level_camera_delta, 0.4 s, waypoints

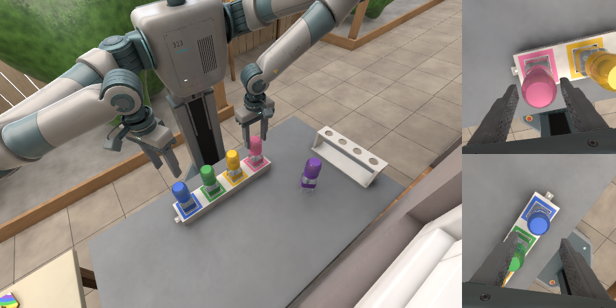R -235 471 356, 0 100 1, -87 0 49, 63. L 34 584 545, 0 100 0, -86 0 -51, 63. Base. Camera 760, -8 76 64, 99 10 0

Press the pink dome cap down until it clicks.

R500500500 L500491500500500500499 B500500500
